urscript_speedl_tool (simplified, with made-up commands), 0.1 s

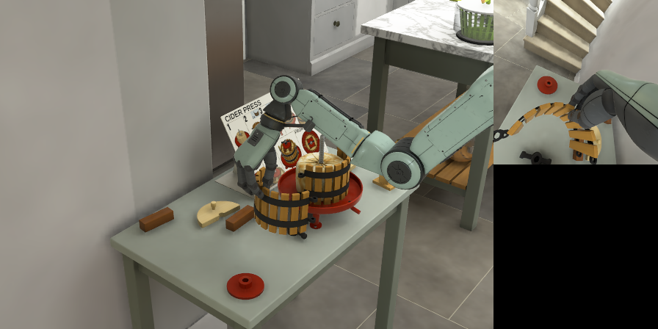R 23 874 1409, 11 99 8, -82 13 -55, 2, tips 20 45 148, 30 67 150, 8 66 149, -13 50 69. Base. Camera 1072, -1 49 87, 100 2 0

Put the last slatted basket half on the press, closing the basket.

speedl(in_tool([-0.118, -0.143, -0.145, -0.04, 0.11, 0.81]), a=5)
rq_move(255)
set_thumb([0.000, 0.000, 0.000])
set_index([0.000, 0.000, 0.000])
set_middle([0.000, 0.000, 0.000])
set_ring([0.000, 0.000, 0.000])
set_base([0.000, 0.000, 0.00])
